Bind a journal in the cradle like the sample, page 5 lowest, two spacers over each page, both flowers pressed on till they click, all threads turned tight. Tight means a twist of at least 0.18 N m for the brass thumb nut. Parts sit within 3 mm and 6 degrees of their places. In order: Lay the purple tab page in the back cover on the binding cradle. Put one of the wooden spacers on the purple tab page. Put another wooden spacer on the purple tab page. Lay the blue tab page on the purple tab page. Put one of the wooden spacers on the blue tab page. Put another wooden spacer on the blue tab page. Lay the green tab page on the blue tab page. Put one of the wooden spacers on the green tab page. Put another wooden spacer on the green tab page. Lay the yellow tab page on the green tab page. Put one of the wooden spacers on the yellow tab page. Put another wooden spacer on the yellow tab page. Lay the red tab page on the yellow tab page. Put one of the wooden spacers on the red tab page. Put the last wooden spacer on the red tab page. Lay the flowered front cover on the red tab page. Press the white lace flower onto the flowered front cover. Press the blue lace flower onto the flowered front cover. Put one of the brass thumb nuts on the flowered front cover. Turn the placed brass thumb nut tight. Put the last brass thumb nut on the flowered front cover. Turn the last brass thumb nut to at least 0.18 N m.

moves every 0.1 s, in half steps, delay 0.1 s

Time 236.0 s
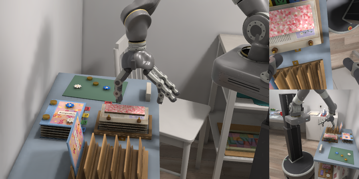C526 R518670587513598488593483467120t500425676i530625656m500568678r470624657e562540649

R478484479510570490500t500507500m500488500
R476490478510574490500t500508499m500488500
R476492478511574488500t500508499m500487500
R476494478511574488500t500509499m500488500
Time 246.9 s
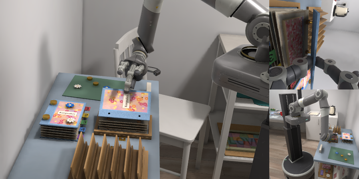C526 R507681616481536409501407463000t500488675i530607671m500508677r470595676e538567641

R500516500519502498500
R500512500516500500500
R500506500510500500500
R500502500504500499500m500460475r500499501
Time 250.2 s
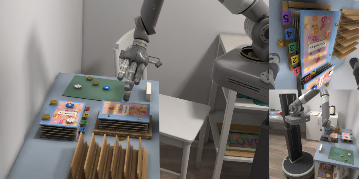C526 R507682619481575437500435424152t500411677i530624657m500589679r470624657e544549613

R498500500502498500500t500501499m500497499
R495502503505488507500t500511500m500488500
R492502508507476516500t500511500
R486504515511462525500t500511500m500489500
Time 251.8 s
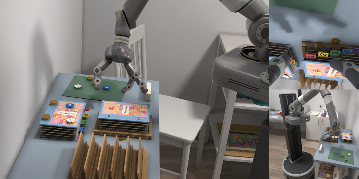C526 R492687633490587451598516507072t500442676i530624657m500537666r470624657e545550627

R479506522516438538500t500510496m500497496
R479506520514436532500t500512490
R477506522512432527500t500512486m500498499
R477508522513432525500t500512485m500499500
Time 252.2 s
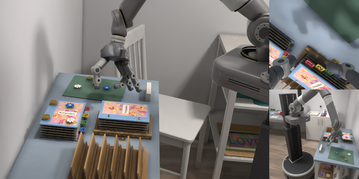C526 R487688638489589455580535549056t500453673i530624657m500533660r470624657e545550632

R477506522513432525500t500509495i500500501m500496499r500499501
R477506522513432525500t500506502i500496504m500487495r500495505
R477506522513432525500t500497503i500501500m500501500r500501500
R477508520511430525500t500499496m500504501
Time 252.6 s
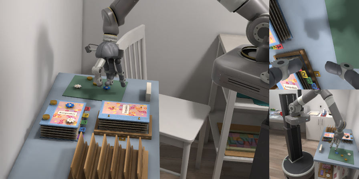C526 R481690643495592460527540588036t500466663i530623658m500525658r470622659e544555638

R477506520511430525500t500500495i500502498
R479506522513432525500t500500498i500500499m500498499r500500499
R479508522513432525500t500506499i500497502m500487495r500497503
R479506520513432525500t500499500i500502498m500497500r500501499
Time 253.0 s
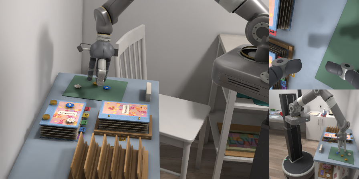C526 R477692647497594466477533592042t500465659i530622659m500531659r470623658e543558641

R477506520513432525500t500508496i500501499m500494498r500500499
R479506520513432525500t500499499i500505496m500509503r500504497
R479506520511430523500i500505496m500507502
R478506524510430519500
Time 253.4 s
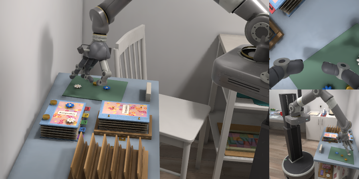C526 R472693653494596474423513562034t500469657i530619662m500526658r470623658e544560647

R477508522507428514500i500504496
R477508522508428510500
R477508520508428510500i500503497
R477506520508426510500i500505496
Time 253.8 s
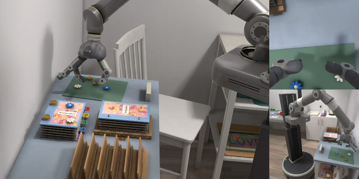C526 R466695658499597477401501511041t500467658i530621660m500531660r470624657e542568651

R477506522508426510500i500503497
R477508522506426510500i500503497
R477508522507426508500
R477506520508428508500
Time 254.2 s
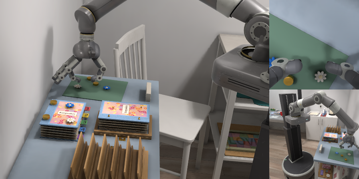C526 R462696662502598482408495461041t500466658i530624658m500531660r470624657e540574653

R477506520508428510500
R477508520508426510500
R479508522508426510500
R479506520508430510500
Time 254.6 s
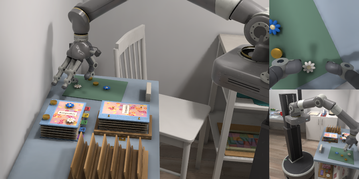C526 R457698667504599490445494417041t500466658i530625657m500531660r470624657e538581653

R482506518506436510500
R485504513505450507500
R490504510503468505500
R495502505502484502500
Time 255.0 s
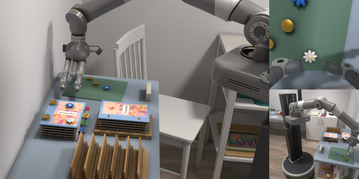C526 R452700671501600496493496400041t500466658i530625657m500531660r470624657e537585655

R500500502
hold
hold
R502516502
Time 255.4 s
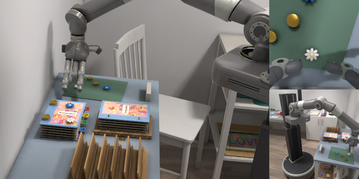C526 R452700672500600496498496400041t500466658i530625657m500531660r470624657e537585655

R503532505
R503538503
R502530502
R502518500
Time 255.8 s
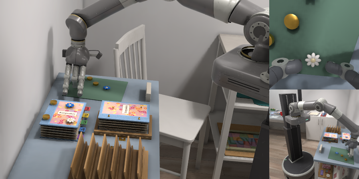C526 R453707672500600496498496400041t500466658i530625657m500531660r470624657e536590655

hold
hold
Rt500505500m500496500
Rt500512500m500489500
Rt500503499i500498501m500498499r500499501
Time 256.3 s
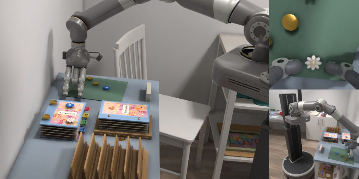C526 R453708672500600496498496400040t500467658i530625657m500531660r470624657e536590656

Rt500501500i500500501m500498500r500501500
Rt500501500m500496500
Rm500496501
Rt500504500i500501500m500496501
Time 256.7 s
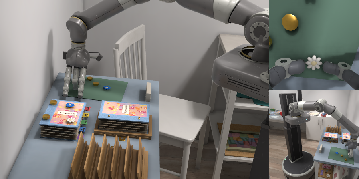C526 R453708672500600496498496400028t500472658i530624657m500524660r470625657e536590656

Rt500505500m500497500
Rt500500499m500498499
Rt500501498i500496503m500495497r500499501
Rt500503498i500493506m500492496r500494505
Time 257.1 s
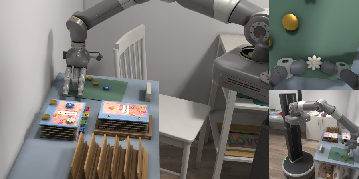C526 R453707672500600496498496400026t500474658i530625657m500523661r470624658e536590656

Ri500493506r500490508
Ri500492506
Rt500505498i500492506r500492506
Ri500492506r500492505
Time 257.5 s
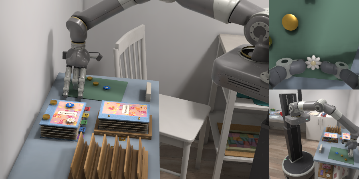C526 R453708672500600496498496400026t500473658i530616664m500522660r470615665e536590656

R500500500i500492505r500492505
Ri500492505r500492505
R500498500i500492505r500492505
R500488498i500492505r500492505
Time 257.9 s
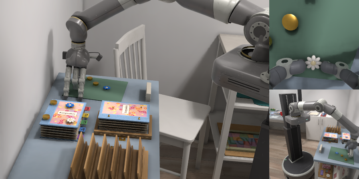C526 R453708672500600496498496400026t500473658i530607670m500522660r470607670e536590656

R505476495500498500500i500492504
R526468477500492500500
R548466457500484500500
R566462441500478500500i500497501
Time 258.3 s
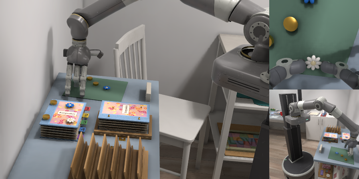C526 R455703670500600496500496400026t500473658i530598675m500522660r470599675e538583656

R579460429500474500500
R584458424500474498500
R584456424498474498500
R582456426498474498500
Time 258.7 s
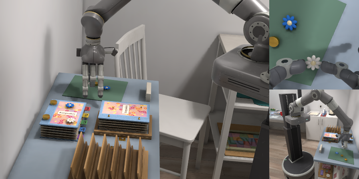C526 R471695655500600497519497402026t500473658i530595676m500522660r470599675e547561654

R584458426498472498500
R584458424498472498500
R582458424498474498500e545434465
R582458424498474498500
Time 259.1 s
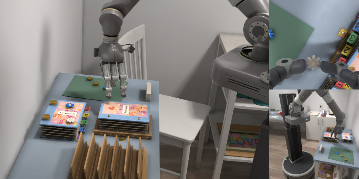C526 R490685638501600497539497408026t500473658i530595676m500522660r470599675e557544648

R582458426500474498500
R582458426500472498500
R582464426498472498500
R572494434498476498500
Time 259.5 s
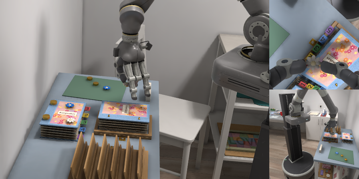C526 R511675619501600498560498420026t500473658i530595676m500522660r470599675e572528637

R559526445498482498500
R534544468498488498500
R510546490
R500528498
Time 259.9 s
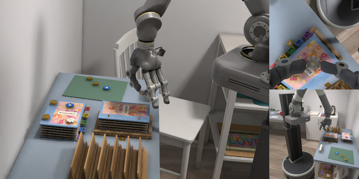C526 R522680610502600498569497428025t500473658i530595676m500522660r470599675e568529634

hold
hold
hold
hold
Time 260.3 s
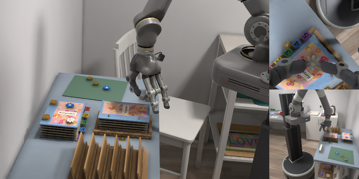C526 R522683610503600497569496428025t500473658i530595676m500522660r470599675e567530635

hold
R498500502
hold
R500500500
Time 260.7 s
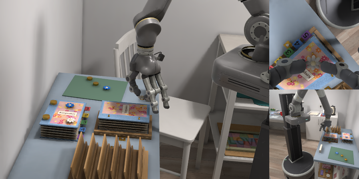C526 R521683610503600497569496428025t500473658i530595676m500522660r470599675e567530635

hold
hold
R500516500
R502530502500502500500
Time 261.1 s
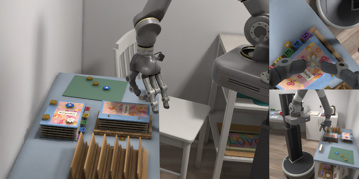C526 R522684610503600497569496428025t500473658i530595676m500522660r470599675e566531635

R502532502
R502528500
R502522500
R500518500t500504498m500495498
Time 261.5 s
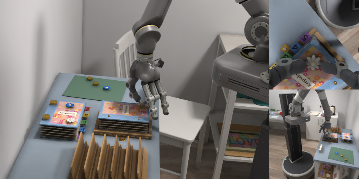C526 R522690610503600497568496427025t500473658i530595676m500522660r470599675e562534634

Rt500501499m500498499
Rt500499500m500501500
Rt500497500m500502500
Rt500496500m500504500
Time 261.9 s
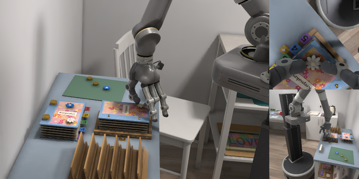C526 R522692610503600497568496427026t500473658i530595676m500522660r470599675e560535634

Rt500494500i500508496m500507500r500507496
R500500500t500496500i500518490m500506500r500514491
Ri500520488r500515491
Ri500519488m500502500r500514490
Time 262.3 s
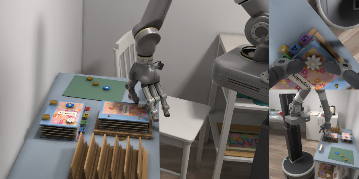C526 R522692610503600497568496427037t500468658i530606670m500529660r470607670e560535634

Ri500513490r500513490
Ri500509493r500510492
Rr500507494
Ri500503498
